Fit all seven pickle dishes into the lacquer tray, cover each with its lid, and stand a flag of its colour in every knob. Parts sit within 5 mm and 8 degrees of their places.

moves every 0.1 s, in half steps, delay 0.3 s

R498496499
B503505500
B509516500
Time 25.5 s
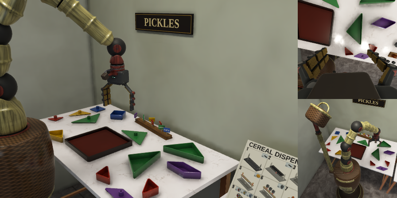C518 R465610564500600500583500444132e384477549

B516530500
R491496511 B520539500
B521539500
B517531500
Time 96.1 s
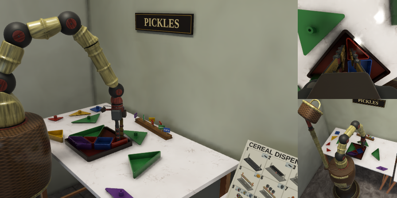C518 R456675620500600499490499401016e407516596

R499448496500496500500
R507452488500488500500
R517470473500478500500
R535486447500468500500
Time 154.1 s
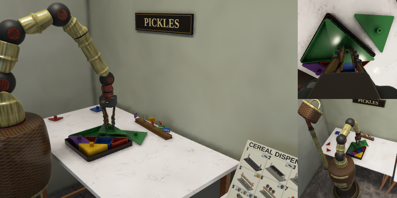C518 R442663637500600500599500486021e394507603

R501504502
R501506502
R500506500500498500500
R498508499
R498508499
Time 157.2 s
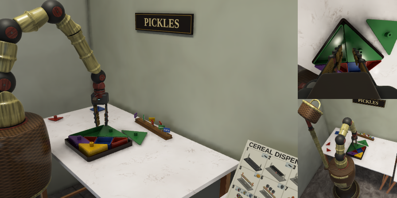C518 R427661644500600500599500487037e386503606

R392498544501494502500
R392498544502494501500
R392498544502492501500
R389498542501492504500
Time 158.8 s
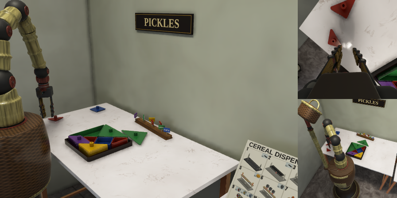C518 R336661683502600500600498502040e336502627

R473530509
R488524503
R496512499
hold
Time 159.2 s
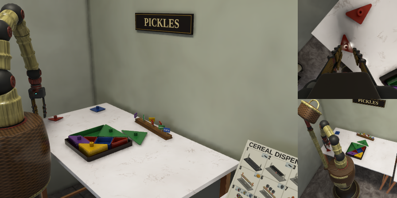C518 R323665688501600500600499503040e328506632

hold
hold
R501498498
hold
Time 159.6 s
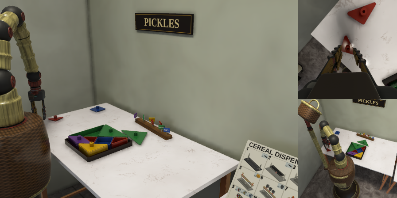C518 R322668689501600500600499503040e327509635

hold
R501496498
R503496495
hold
hold
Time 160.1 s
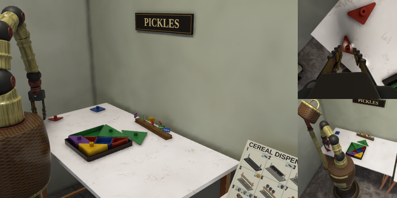C518 R323668689501600500600499503040e327509635

hold
R501502498
R503508495
R502516493
R503520495
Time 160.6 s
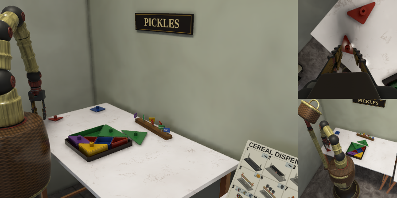C518 R323668688501600500600499503040e327509635

R503524495
R501526496500500500488
R501522496
R499514498
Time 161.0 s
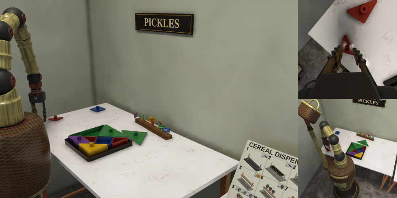C518 R323672688501600500600499503040e327512636

R499508498
R501506496
R501502498
hold
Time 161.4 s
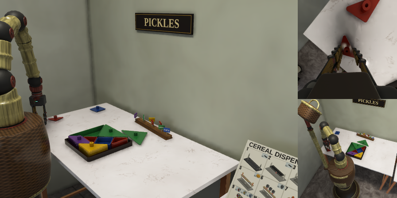C518 R323677688501600500600499503039e327515639

hold
R499496498501500502472
hold
hold
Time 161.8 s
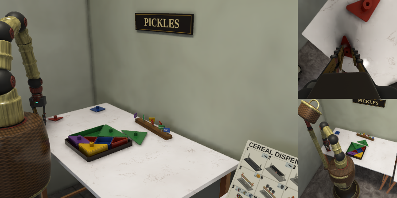C518 R323679688501600500600499503028e327516640

hold
hold
hold
hold
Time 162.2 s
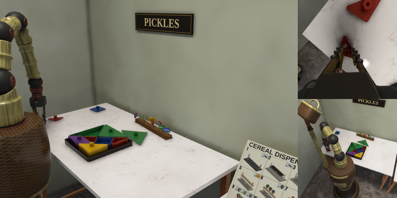C518 R323678688500600500600500503025e327516640

hold
hold
hold
R507490494502502499500
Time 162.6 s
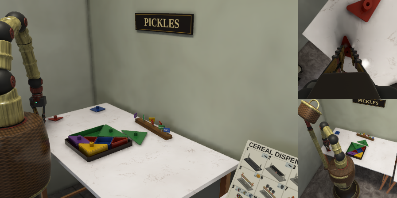C518 R323678688500600500600500503021e327516640

R517478487502506499500
R539454477500512500500
R559434465500518500500
R575426457500522500500
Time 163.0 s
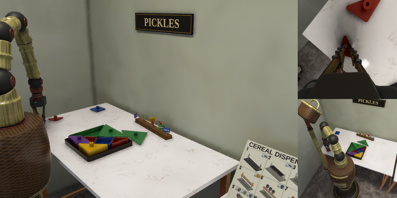C518 R324678688500600500600500503020e327516639

R582430451498524499500
R590442449498524499500
R594454448498526499500
R599472444498526499500
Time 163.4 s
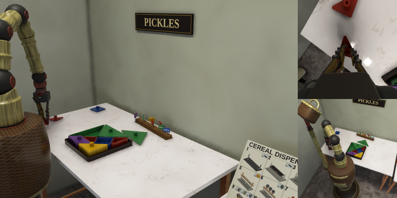C518 R335667682500600501600500491020e335506630

R602486441499528498500
R606496438499528498500
R606498440499528498500
R604498439498528499500
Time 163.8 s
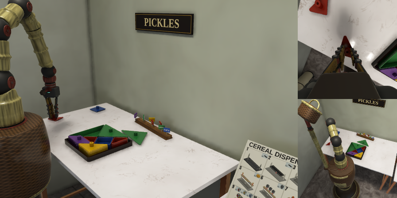C518 R354657671499600501596501473020e345497620

R604498441499528498500
R604498441499528498500
R604498439498528499500
R604498439498528499500
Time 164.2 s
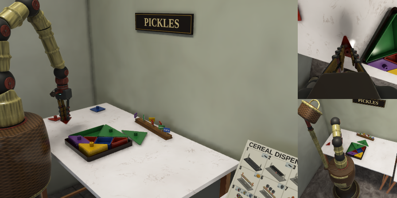C518 R375657659499600501589501454020e357496613

R606498438499528496500
R606498440499528496500
R604498441498528499500
R604498441498528499500
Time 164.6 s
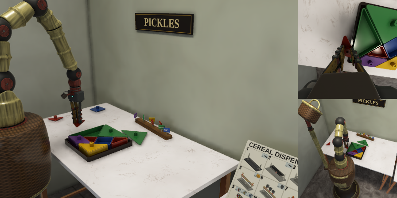C518 R397657646499600501577501437020e369496607

R606498440499528498500
R604498441499528498500
R602498441499528498500
R599498444498528499500
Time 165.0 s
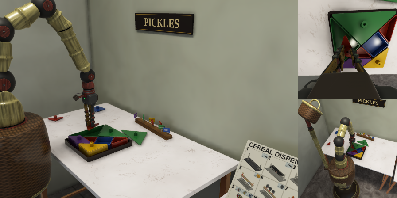C518 R419657634499600501563501422020e380497600

R593498446498528499500
R581500453498526499500
R565502464499524498500
R543510476499520498500
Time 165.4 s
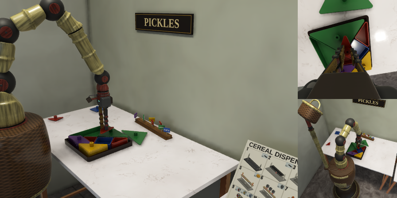C518 R440657622499600501546501411020e391500593

R525520485499514498500
R510520491
R503514497499502498500
hold
